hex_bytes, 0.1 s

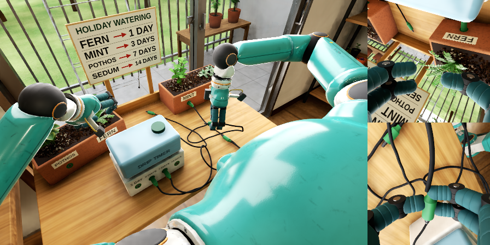R 91 495 491, -8 97 -21, 3 -21 -98, 3, tips 0 -11 128, 12 6 129, -12 12 131. L -251 392 448, 2 72 69, -78 45 -44, 26, tips 0 22 130, 12 -21 130, -12 -21 130. Base. Camera 616, -2 70 72, 100 2 0

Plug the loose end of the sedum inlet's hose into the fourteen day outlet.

7C28F68367BA770983FFF800800800800800800800800800800800800800800800CAC800800800800800800800800800800800800
